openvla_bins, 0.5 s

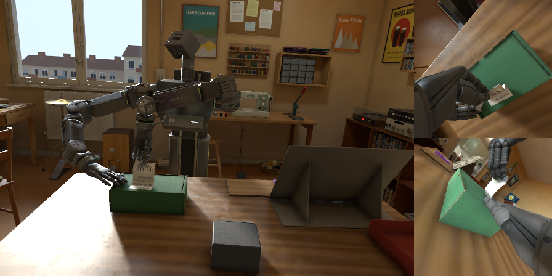R -351 193 1018, 32 95 5, 83 -25 -49, 25, tips 46 87 63, 22 121 81, 4 129 84, -15 122 81, -34 104 71. L -218 87 985, -3 86 -51, 13 -50 -86, 0, tips 12 -35 104, 17 -43 106, 3 -45 105, -11 -39 102, -23 -40 91. Base. Camera 494, 6 -97 -25

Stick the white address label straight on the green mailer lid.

128 128 128 128 128 128 79 129 128 128 128 128 128 128 129 128 127 127 130 128 128 128 128 126 125 130 128 128 0 128 128 128 128 128 128 128 128 128 128 128 128 128 128 128 128 128 128
